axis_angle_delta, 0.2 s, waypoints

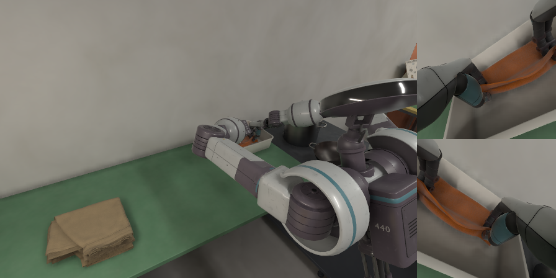R 921 -341 36, 14 0 -99, 99 1 14, 2, tips 23 50 152, 28 73 154, 6 71 153. L 917 -138 36, 13 0 -99, -99 0 -13, 3, tips 22 -48 152, 27 -72 155, 6 -71 154. Base. Camera -217 710 962, 72 -45 -53, -51 -86 3

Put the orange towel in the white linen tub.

right position: -0.3 0.0 0.0; rotation: 0.00 1.00 0.00 1.5; gripper: 0.0; thumb: 0.0 0.4 -0.2; index: 0.1 -0.6 -0.2; middle: 0.0 0.0 0.0
left position: -0.4 -0.1 0.0; rotation: -0.08 1.00 0.00 1.9; gripper: 0.0; thumb: 0.0 -0.5 -0.2; index: 0.2 0.7 -0.3; middle: 0.0 0.1 -0.1
base: 0.0 0.0 0.0
